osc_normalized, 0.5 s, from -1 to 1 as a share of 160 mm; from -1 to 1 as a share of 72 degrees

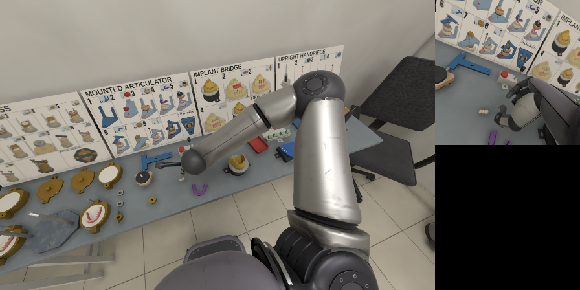R 418 40 99, -4 36 -93, 95 -26 -14, 9, tips 15 24 91, 15 55 92, 6 37 62, -8 34 56. Base. Head -14 54. Camera 122 -19 616, 57 -14 -81, -24 -97 0

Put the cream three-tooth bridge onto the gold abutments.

[-0.005, 0.036, -0.203, -0.202, -0.079, 0.298, 0.77, 0.000, 0.000, 0.000, 0.000, 0.000, 0.000, 0.000, 0.000, 0.000, 0.000, 0.000, 0.000, 0.000, 0.000, 0.000, 0.000, 0.000]
